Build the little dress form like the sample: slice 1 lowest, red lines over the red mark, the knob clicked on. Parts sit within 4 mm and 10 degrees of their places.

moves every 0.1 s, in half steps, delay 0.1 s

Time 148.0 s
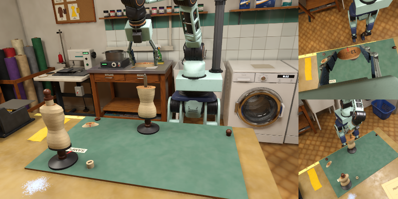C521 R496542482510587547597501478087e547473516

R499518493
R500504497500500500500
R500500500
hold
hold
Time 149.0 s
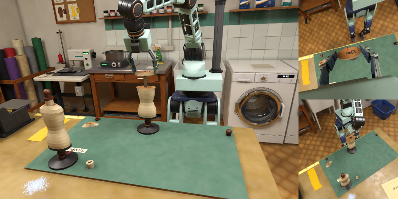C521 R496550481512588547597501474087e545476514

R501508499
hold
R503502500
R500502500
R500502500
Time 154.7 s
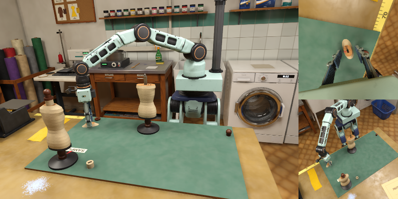C521 R420619498501600500483500599054e491514533

hold
R500500500500500500478
hold
hold
hold
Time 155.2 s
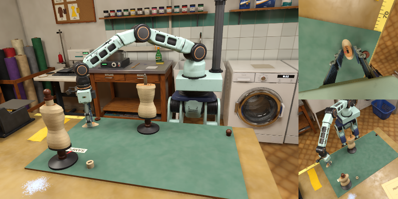C521 R420619497501600500483500599034e491514533

hold
hold
R500490500500500500497
R500482500
R500478500
R500482500
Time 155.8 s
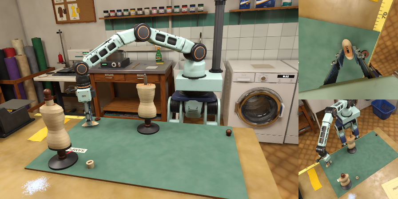C521 R420616498501600500483500599033e492512534

R500488500
hold
hold
hold
R500480500
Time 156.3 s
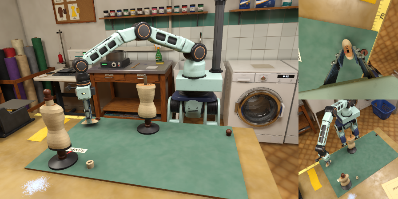C521 R420614498501600500483500599033e492511534

R504456499500496500500
R523426498500482500500e520446517
R543410497500466500500
R551416497500452500500
R552432498501444499500
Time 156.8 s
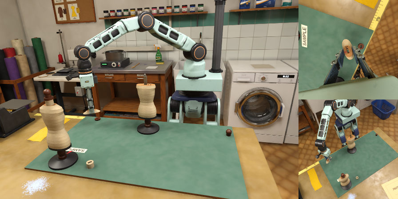C521 R426597497500600500465500594033e497500537

R550446495501440499500
R550448495501438499500
R551450494500438497500
R550452495500438497500
R550452495500438500500
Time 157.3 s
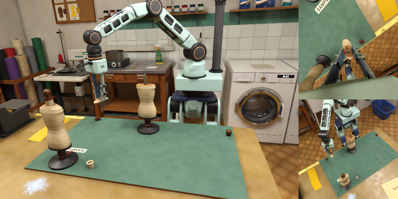C521 R440582496500600501419500559033e507484542

R553452493500438500500
R551452491501440499500
R549452491501440499500e526474523
R550450490500438497500
R550450493500438497500
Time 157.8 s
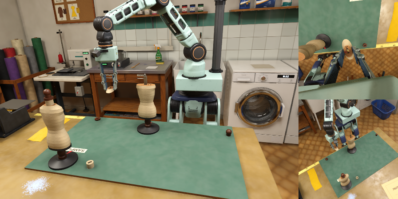C521 R454569494499600501400499503033e517474549

R552450488501438499500
R549450486500438500500
R549450486500438497500
R546450485500438497500
R546452483500438500500
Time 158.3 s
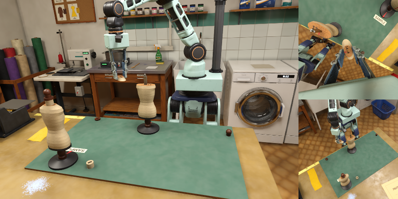C521 R468555490500600501416500446033e526467553

R551454481500438500500
R556460479501440499500
R561466475501440499500
R575480470501446499500
R585496469499456499500
